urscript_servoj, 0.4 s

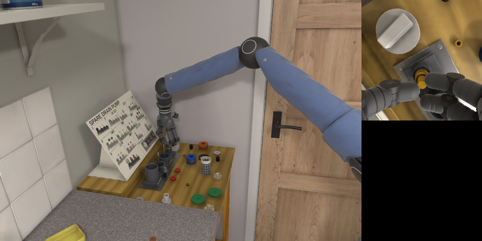R joints -33 124 -12 68 -51 43 -32, 612 -983 67, 0 -1 -100, -55 84 -1, 2, tips 0 -14 159, 15 13 161, -15 9 159. Torso joints 590. Base. Camera 701 365 795, -11 -91 -40, -99 14 -4
servoj([-0.5803, 2.1675, -0.2078, 1.1826, -0.8851, 0.7512, -0.5582])
rq_move(251)
set_thumb([0.000, -0.014, 0.159])
set_index([0.015, 0.013, 0.161])
set_middle([-0.015, 0.009, 0.159])
set_torso([0.590])
set_base([0.000, 0.000, 0.0000])

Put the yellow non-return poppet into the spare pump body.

servoj([-0.5982, 2.1514, -0.1953, 1.1897, -0.8680, 0.7288, -0.5465])
rq_move(255)
set_thumb([0.000, -0.012, 0.158])
set_index([0.015, 0.011, 0.160])
set_base([0.000, 0.000, 0.0001])
